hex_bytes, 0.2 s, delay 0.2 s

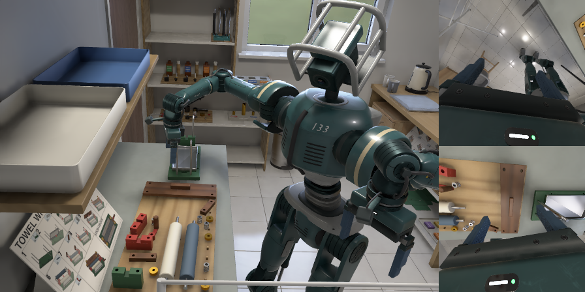R -158 686 1235, -7 100 6, -26 -8 96, 99. L 322 517 555, 0 100 0, -53 0 85, 110. Base. Camera 887, 2 47 88, 100 -4 0

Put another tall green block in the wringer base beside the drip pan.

86759F86E8C277BA5E19C800800800800800800000800800800
